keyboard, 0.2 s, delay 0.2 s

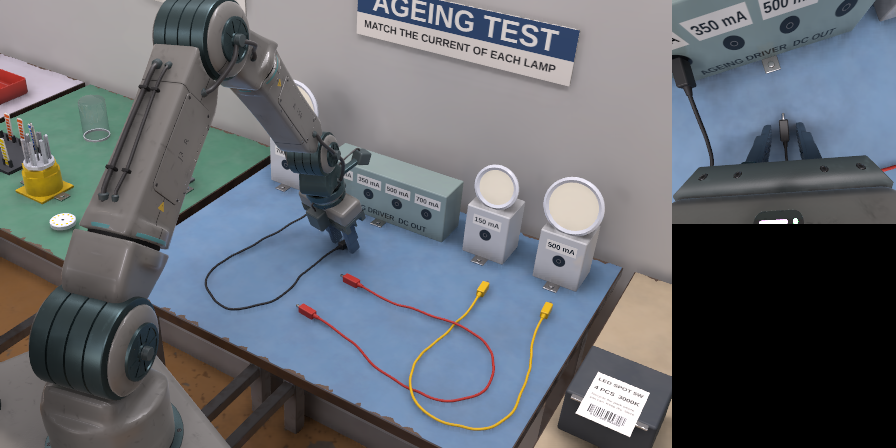R 31 828 1191, 26 94 24, 70 -1 -72, 34. Base. Camera 843, 1 55 83, 100 -2 0

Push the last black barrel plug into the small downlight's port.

> x34
